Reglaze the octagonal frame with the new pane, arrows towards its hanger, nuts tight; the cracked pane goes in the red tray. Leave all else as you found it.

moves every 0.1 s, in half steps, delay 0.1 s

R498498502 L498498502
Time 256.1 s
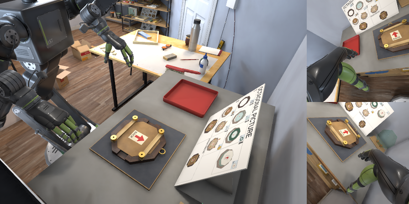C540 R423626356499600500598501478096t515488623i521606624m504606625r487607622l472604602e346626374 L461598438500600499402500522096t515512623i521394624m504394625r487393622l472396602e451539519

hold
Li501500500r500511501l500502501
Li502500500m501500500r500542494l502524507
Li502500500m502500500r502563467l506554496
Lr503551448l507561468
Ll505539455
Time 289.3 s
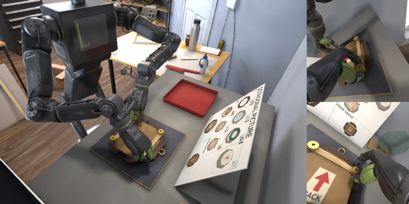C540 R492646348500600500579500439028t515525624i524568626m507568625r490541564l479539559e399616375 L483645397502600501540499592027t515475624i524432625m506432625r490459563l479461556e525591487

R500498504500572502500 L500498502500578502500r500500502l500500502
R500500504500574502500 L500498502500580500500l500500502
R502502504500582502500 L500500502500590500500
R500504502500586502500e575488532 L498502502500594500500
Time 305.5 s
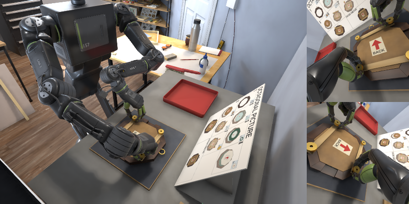C540 R492647348499600500560501580016t515531625i524562625m506561625r490543556l478542551e422593370 L483645397501600499404501527016t515469624i524438625m506438625r490457556l478458551e503606466

hold
R500496504t500511497i499495498m500496498 Lt502490497i499505498m500504498
R500496504500504500500t500502500i500499500m500499500 L500494500500502500500t500498500i500501500m500501500
R500496504500510500500t500498500i500502500m500502500 L500494500500510500500t500502500i500498500m500498500
R498496502500522500500t500496500i500504500m500504500 L500494502500522500500t500504500i500496500m500496500
R498496502500546500500t500495500i500506500m500506500r500499502l500499501 L500496502500548500500t500503500i500495500m500496500
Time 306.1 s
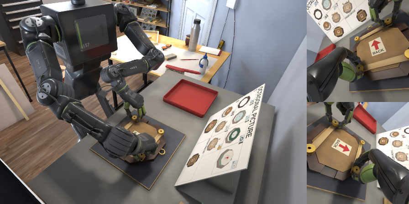C540 R492647348499600500565501576020t515528625i524564626m506563625r490543556l478542551e420593370 L483645397501600500405501532020t514472624i524437625m506436625r490457556l478458551e503606466

R498494502500568500500t500496500m500505500r500497503 L502496504500574500500t500502500
R498494504500582500500t500498500i499502500r500498506l500499504 L501496506500590500500i500497500r500501502l500501501e566468559
R499494506500590500500m500501500r500499504l501497505e430546500 L501496506500598500500
R499496506500596500500t500501500r500500503l501498506e448550513 L499498506502604500500
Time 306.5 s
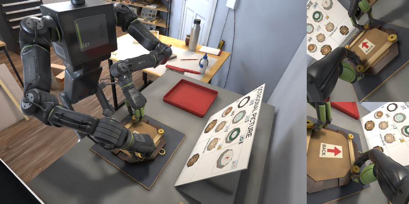C540 R492646348498600500594502535029t515525625i524569626m506569625r490540560l478541553e405602367 L483644396501600500437501577027t514474624i524432625m506433625r490457557l478459551e514602475

R502498504500598500500r500501504 L499500506502608500500r500501504l501502502
R502496502500596500500r500500504l500501503 L500498504500606502500r500501504l501503503e542448543
R500498502498586500500r500500502l500500502 L502498504500592504500t501501500m501499500l501501505
R500498502498576500500r500500502 L502498502500580502500r500500502
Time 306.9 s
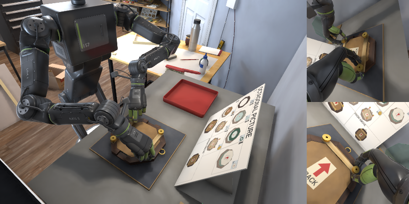C540 R492646348499600501594501466028t515525625i523568626m506569625r490540565l478539559e397610370 L483644397502600501509499600027t514474624i524431625m506433625r490459561l478461554e524592485

R500498504500570500500 L500498502500576502500r500500502l500500502
R500498504500570500500 L500498502498576502500r500500502l500500502
R500498504500568502500 L500498502498574502500r500500502
R500498502500568502500 L500498502500574500500r500500502l501500502
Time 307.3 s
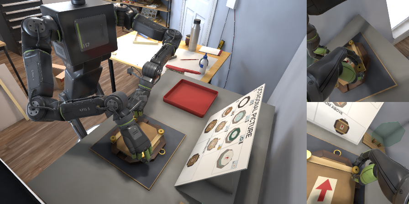C540 R492646348500600501569501427028t515525625i523568626m506569625r490540566l478539559e401615374 L483644397502600500555499583028t515475624i524431625m507432625r490459563l478461557e526586485

R500500502500578502500 L500500502502586500500
R500504502500590502500 L498502502500598500500r500500501
R500502504500572502500 L498500502500578502500r500501501
R500500504500534502500 L498498502500538502500
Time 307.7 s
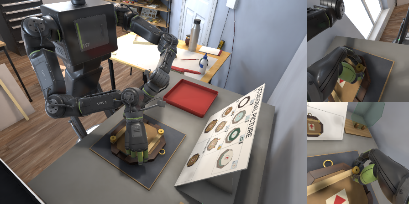C540 R493647348500600501511501401028t515525625i523568626m506569625r490540566l478539559e414617381 L483645397501600500596499528028t515475624i524431625m507432625r490459565l479461559e520589475

R498498504 Lr500501501
hold
hold
hold
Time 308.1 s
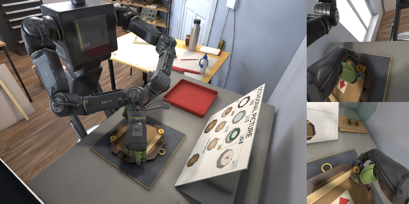C540 R492646348499600500503500400028t515525625i523568626m506569625r490540566l478539559e417616383 L483645397500600500598500519028t515475624i524431625m507432625r490460566l479461559e518589471

L500500502
L500502502
hold
hold
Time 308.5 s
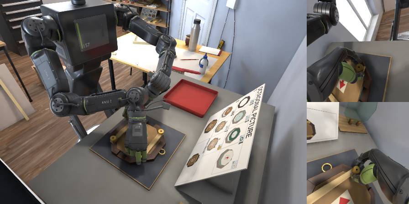C540 R492647348499600501503501400028t515525625i523568626m506569625r490540566l478539559e418616383 L483645397500600500598500519028t515475624i524431625m507432625r490460566l479461559e517589471

Rt500503500i500498500m500499500 Lt500499500i500501500m500501500
Rt500506500i500495500m500495500 Lt500495500i500505500m500505500
Rt500506500i500495500m500495500
Rt500506500i500494500m500495500 Lt500495500i500505500m500505500
Rt500500499i500494500m500495500 Lt500496500i500505500m499500500
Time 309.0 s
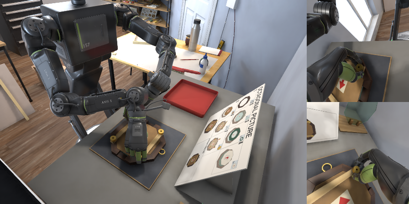C540 R492647348499600501503501400020t515529625i524564626m506564625r490540566l478539559e418616383 L483645397500600500598500519020t515471624i524436626m507435626r490460566l479461559e517590471

Ri500499500m500494500 Lt500501500i500503500
Rt500508498i500497499m500498499 Lt500494498i499503499m500504498r500500499
Rt501516496i499494497m500497497r500500497l501501498 Lt501489497i499505498m500507498r500500497l500500498
Rt502520495i499492498m499495497 Lt500492498i499503499m500504499l501500497
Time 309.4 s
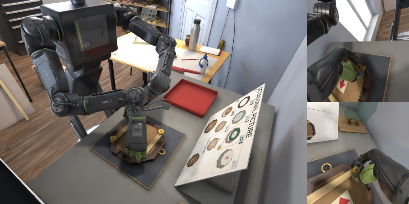C540 R492647348499600501503501400018t515529625i524563626m506562626r490540566l478539559e418616383 L483645397500600500598500519018t516470624i524437626m506436625r490460565l479461559e517590471

R500498502500482500500t502516496i499493498m500495498r500500497l501501497 L500498502500480498500t500492498i499504499m500504499r500500497
R500498502500456500500t502514496r500500497 L498498502500452498500t500490497i499505498m500505498r500500497l501499497
R498498502500438500500t502514496i498492497l500500498 L498500504500432500500t501489497i499506498m500506498
R498498502500428500500t502516495i498491497m499494497r500500497l500500498 L498500504498422500500r500500497l500500498
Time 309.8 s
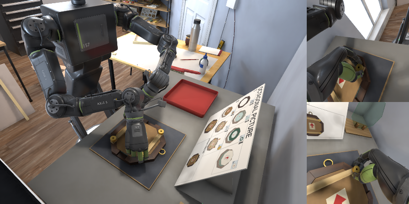C540 R492647348499600500524501403017t515531625i524563626m507562625r490541562l479540556e414617382 L483645397501600501591499541017t515469624i523438625m506436625r490460561l479461555e520590475

R498498502500424500500t502517495i498490497m499493497r500500497l500500498 L500498502498418500500r500499497l500500498
R498498504500426498500t502519494i499489497m499492497l500501498e449488468 L500498504500418502500t502487496i499506498m499507497l500500498
R498498504500428498500m500493497r500501497l500501498 L500498504500422502500t502485495i499507498m499508497r500499497l500499498e511498525
R500498502502428500500t501518494i498488496l500501498 L500500504500422500500t502485495
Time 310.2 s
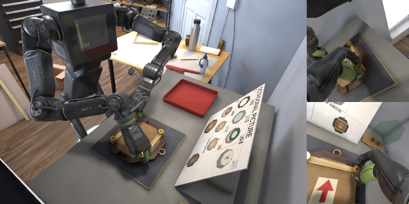C540 R492647348499600500571501429016t516532624i524564626m506562625r490541559l479540554e402616375 L483645397501600500553499585016t515468624i524438625m506436625r490459558l479460553e526588485

R500498502502426500500l500501498 L500500504500418500500r500499498l500499499
R500498504500422498500r499501499 L500498502500412500500m500509497l500499499
R500498504500416498500 L500498502500408500500r500499499
R500498504500412500500e518462480 L502498502500404500500
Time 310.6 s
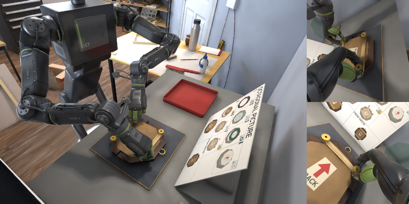C540 R492647348499600500598501478016t516532624i524563626m506562625r490542557l478541551e397611370 L483645397501600500495500600016t515468624i524438625m506436625r490458556l478459551e525592486

R500498504500406500500r500501499 L502498502500398498500
R498498504502404500500 L502498502500394498500
R500498504502404500500 L500498502500396500500e435532431
R500498504500412500500 L500496502500406500500
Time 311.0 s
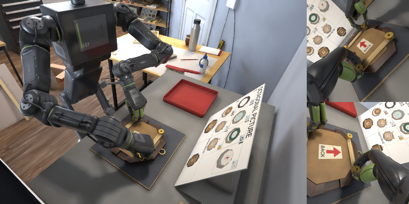C540 R492647348498600501589501545016t516532624i524563626m506562625r490543556l478542551e404603367 L483645397500600500428501569016t516469624i524438625m506437625r490458556l478459551e515601476

R499498506500430498500 L500496502500426498500
R499496506500454498500 L500496502500450498500
R499496506498478500500 L500496504500476500500t501490498i499504499m500505498r499499499l500499500
hold
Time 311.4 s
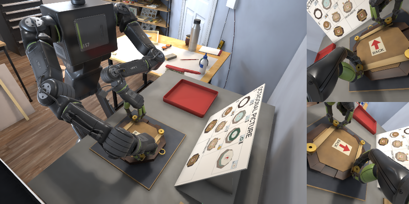C540 R492647348499600501561500579016t515532624i524563626m506562625r490543556l478542551e421593370 L483645397501600499404501528016t515469624i524438625m506437625r490458556l478459551e504606466

Lt501489497
hold
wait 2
R497496508 L500496502
hold
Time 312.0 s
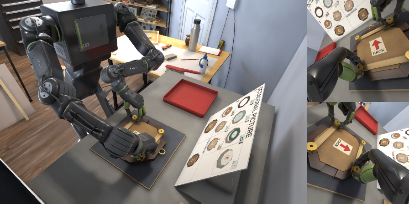C540 R492647348499600500561501580016t515532624i524563626m506562625r490543556l478542551e422593370 L483645397501600500404501527017t515469624i524438625m506437625r490457556l478458551e503606466

hold
R497494506t500514496i498491497m500495498 L498494502t501491498
R497494506500502500500t500506498i499497499m500498499 L498494500500502500500t501496499i500502499m500502499
R497494506500510500500t500499500i500501500m500501500 L500494500500510500500t500501500i500499500m500499500
